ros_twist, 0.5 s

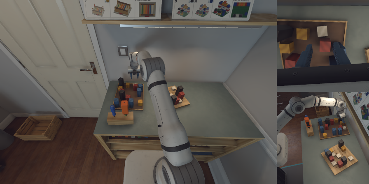R 775 194 151, 17 1 -99, 8 -100 0, 47. Base. Camera 5 152 755, 69 1 -72, 1 -100 0

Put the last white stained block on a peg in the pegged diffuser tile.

twist: {linear: {x: 0.009, y: 0.002, z: -0.011}, angular: {x: 0.00, y: 0.00, z: 0.01}}
gripper: {position: 0.047}
cmd_vel: {linear: {x: 0.000, y: 0.000}, angular: {z: 0.000}}
